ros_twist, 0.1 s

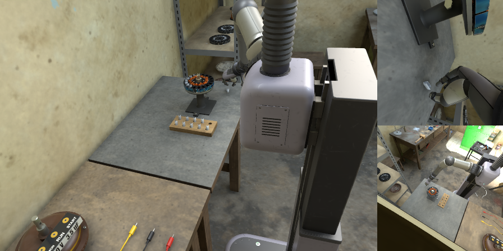R 283 -620 847, -2 -45 -89, 100 -6 1, 8, tips 13 25 104, 13 54 105, 5 36 62, -8 34 55. Base. Camera 27 625 1586, 30 -73 -61, -95 -30 -11

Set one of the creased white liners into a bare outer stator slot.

twist: {linear: {x: 0.026, y: 0.006, z: -0.029}, angular: {x: -0.30, y: -0.03, z: 0.33}}
gripper: {position: 0.008}
thumb: {thumb_x: 0.000, thumb_y: 0.000, thumb_z: 0.000}
index: {index_x: 0.000, index_y: 0.000, index_z: 0.000}
middle: {middle_x: 0.000, middle_y: 0.000, middle_z: 0.000}
ring: {ring_x: 0.000, ring_y: 0.000, ring_z: 0.000}
cmd_vel: {linear: {x: 0.000, y: 0.000}, angular: {z: 0.00}}
